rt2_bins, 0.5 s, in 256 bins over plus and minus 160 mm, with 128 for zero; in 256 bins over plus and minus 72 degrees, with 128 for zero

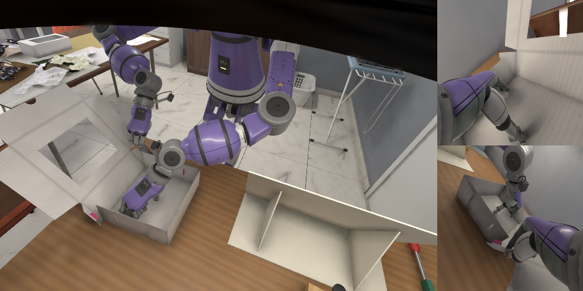R 428 -84 79, 16 -12 -98, 84 54 7, 0, tips 15 41 124, 17 54 125, 7 44 63, -10 42 56. L 582 58 13, -1 -11 -99, -97 23 -1, 67, tips 15 11 122, 15 -98 125, 6 -43 74, -10 -40 66. Base. Camera 797 402 607, -67 -34 -66, -52 85 10

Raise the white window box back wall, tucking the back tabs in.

0 122 155 128 109 121 141 255 128 128 128 128 128 128 128 128 128 128 128 128 128 128 128 128 128 128 118 128 128 128 128 128 128 128 128 128 128 128 128 128 128 128
